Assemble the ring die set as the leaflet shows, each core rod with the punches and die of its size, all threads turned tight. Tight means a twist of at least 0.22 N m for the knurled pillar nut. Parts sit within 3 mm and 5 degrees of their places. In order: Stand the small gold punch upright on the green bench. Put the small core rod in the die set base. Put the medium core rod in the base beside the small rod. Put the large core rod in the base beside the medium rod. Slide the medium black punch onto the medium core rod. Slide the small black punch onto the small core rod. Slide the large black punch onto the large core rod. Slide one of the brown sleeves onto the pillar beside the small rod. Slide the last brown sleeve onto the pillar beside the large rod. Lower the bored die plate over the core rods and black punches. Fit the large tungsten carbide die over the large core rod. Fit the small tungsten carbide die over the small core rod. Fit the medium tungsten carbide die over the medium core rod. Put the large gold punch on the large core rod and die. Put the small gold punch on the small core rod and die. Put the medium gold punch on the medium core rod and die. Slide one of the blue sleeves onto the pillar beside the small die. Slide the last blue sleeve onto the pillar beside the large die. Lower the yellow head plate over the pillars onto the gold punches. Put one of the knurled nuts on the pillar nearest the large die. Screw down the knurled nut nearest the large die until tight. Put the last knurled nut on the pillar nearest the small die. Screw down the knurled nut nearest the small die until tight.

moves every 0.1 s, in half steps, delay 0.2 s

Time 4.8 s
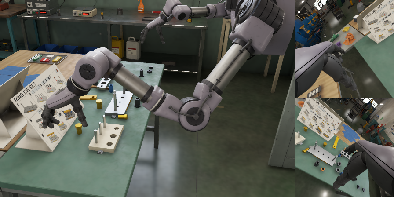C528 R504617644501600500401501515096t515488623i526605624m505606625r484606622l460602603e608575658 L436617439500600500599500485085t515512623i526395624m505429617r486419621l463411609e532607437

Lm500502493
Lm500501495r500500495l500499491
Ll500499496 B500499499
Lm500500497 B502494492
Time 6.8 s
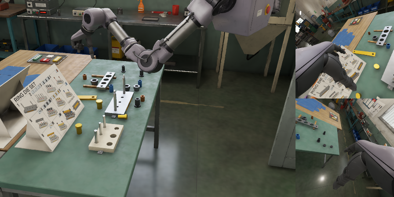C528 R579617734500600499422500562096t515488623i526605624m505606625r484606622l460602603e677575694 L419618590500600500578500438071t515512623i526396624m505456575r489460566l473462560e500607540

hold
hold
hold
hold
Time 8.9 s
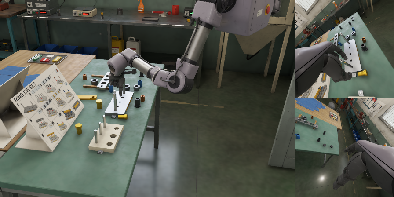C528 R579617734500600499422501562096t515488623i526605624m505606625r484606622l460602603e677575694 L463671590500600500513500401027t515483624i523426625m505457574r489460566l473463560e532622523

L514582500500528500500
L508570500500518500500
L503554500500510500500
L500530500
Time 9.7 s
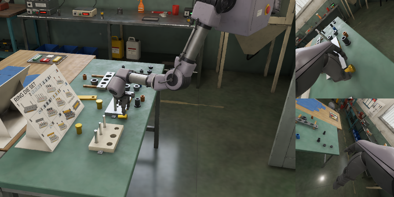C528 R579617734500600499422501562096t515488623i526605624m505606625r484606622l460602603e677575694 L467698590500600500486500401027t515483624i523425625m505456574r489460566l473463560e530624534

hold
hold
hold
L499500499
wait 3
L500514500
L499526499
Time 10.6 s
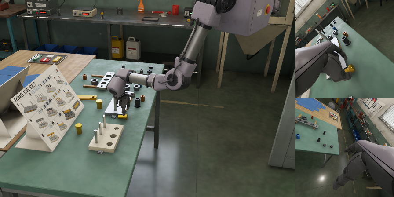C528 R579617734500600499422501562096t515488623i526605624m505606625r484606622l460602603e677575694 L467698589500600500486500401027t515483624i523425625m505456574r489460566l473463560e530624534

L500532500
L500530500
L500524500
L500518500
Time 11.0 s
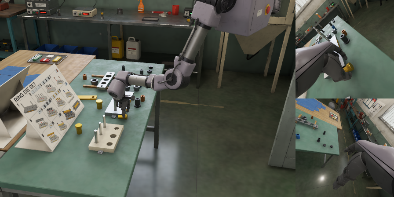C528 R579617734500600499422501562096t515488623i526605624m505606625r484606622l460602603e677575694 L467702589500600500486500401027t515483624i523425625m505456574r489460566l473463560e529624536

L500512500
L500510500
hold
hold
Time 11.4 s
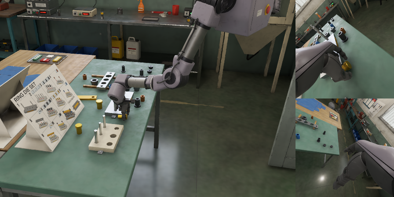C528 R579617734500600499422501562096t515488623i526605624m505606625r484606622l460602603e677575694 L467706589500600500486500401027t515483624i523425625m505456574r489460566l473463560e528623538

hold
hold
Lt500497500i500503500
Lt500495500i500504500
Li500504500
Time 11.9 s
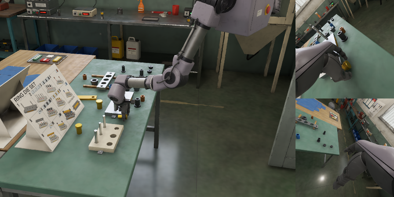C528 R579617734500600499422501562096t515488623i526605624m505606625r484606622l460602603e677575694 L467707589500600500486500401027t515483624i523425625m505456574r489460566l473463560e528623539

Lt500496500i500504500
Lt500496500i500504500
Li500504500
Lt500496500i500504500
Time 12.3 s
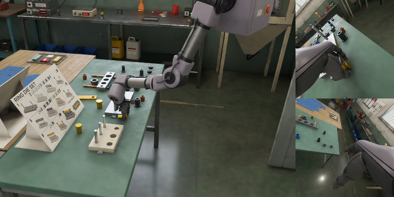C528 R579617734500600499422501562096t515488623i526605624m505606625r484606622l460602603e677575694 L467707589500600500486500401019t515477624i523430625m505456574r489460566l473463560e528623539

Lt500496500i500504500
Lt500499500i500501500
Lt501496499i500505499m500500499r500500498l500500499
Lt501494498i500507498m500500497r500500497l500500497
Lt500492498i499508498r500500497
Lm500500497r500500497l500500497
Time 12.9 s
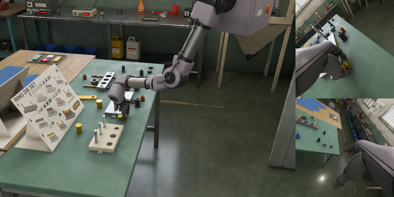C528 R579617734500600499422501562096t515488623i526605624m505606625r484606622l460602603e677575694 L467707589500600500486500401015t515475625i522433626m505456574r489460566l473462560e528623539

Lm500500497r500500497l500500498
Lt502493499m500500497r500500497l500500498
Lm500500497r500500497l500500498
hold
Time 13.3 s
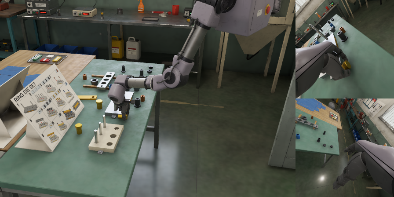C528 R579617734500600499422501562096t515488623i526605624m505606625r484606622l460602603e677575694 L467707589500600500486500401013t514474624i522434625m505456571r489460562l473462556e528623539

Lm500500497r500499498l500499498
hold
L500496500
L501490499m500499499r500499499l500499499
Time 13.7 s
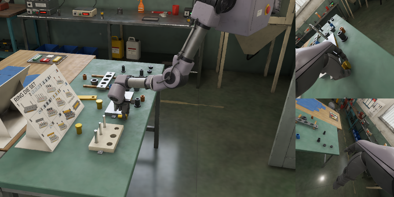C528 R579617734500600499422501562096t515488623i526605624m505606625r484606622l460602603e677575694 L467707589500600500486500401014t514474624i522434625m505456567r489460559l473462554e528623539

L503484497
L501482496
L501480496
L504480496
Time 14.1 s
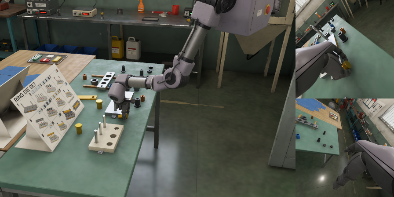C528 R579617734500600499422501562096t515488623i526605624m505606625r484606622l460602603e677575694 L468706589500600500486500401014t515474624i522434625m505456565r488458558l473461552e529624537

L506482494
L506482494
L506482492
L509482489
